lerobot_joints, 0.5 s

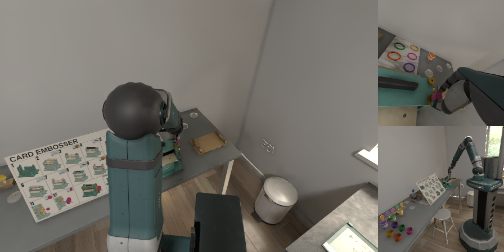R joints 90 19 118 6 0, 74 -530 1032, 0 0 -100, -1 -100 0, 7, tips 16 31 125, 15 61 126, 7 45 63. Torso joints 681. Base. Head -84 40. Camera -52 88 1643, 7 -77 -64, -100 -10 0
{"j1.pos": 90.1, "j2.pos": 18.9, "j3.pos": 117.9, "j4.pos": 6.1, "j5.pos": 0.3, "grip.pos": 7, "thumb_x.pos": 16.1, "thumb_y.pos": 31.1, "thumb_z.pos": 124.5, "index_x.pos": 15.4, "index_y.pos": 61.3, "index_z.pos": 125.5, "middle_x.pos": 6.7, "middle_y.pos": 44.7, "middle_z.pos": 62.7, "t1.pos": 680.7, "forward.pos": 0.0, "left.pos": 0.0, "turn_left.pos": 0.0, "pan.pos": -84.5, "tilt.pos": 39.7}

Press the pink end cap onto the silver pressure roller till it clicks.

{"j1.pos": 90.0, "j2.pos": 19.8, "j3.pos": 118.0, "j4.pos": 5.1, "j5.pos": 0.4, "grip.pos": 0, "thumb_x.pos": 18.0, "thumb_y.pos": 47.6, "thumb_z.pos": 119.6, "index_x.pos": 18.4, "index_y.pos": 45.7, "index_z.pos": 120.4, "middle_x.pos": 6.7, "middle_y.pos": 44.7, "middle_z.pos": 62.7, "t1.pos": 680.7, "forward.pos": 0.0, "left.pos": 0.0, "turn_left.pos": 0.0, "pan.pos": -84.5, "tilt.pos": 39.7}
